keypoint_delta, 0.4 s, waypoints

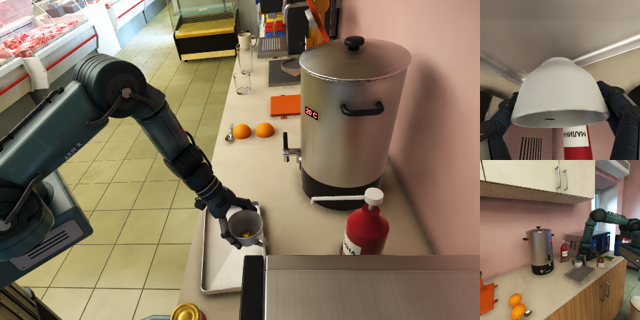R -63 589 464, 50 84 -22, 41 0 91, 74, tips 0 -46 122, 10 42 123, -10 43 123. Camera 672, -8 63 78, 99 13 0

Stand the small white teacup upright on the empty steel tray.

R462502515508500515494500486t500511501i500489500m500488500
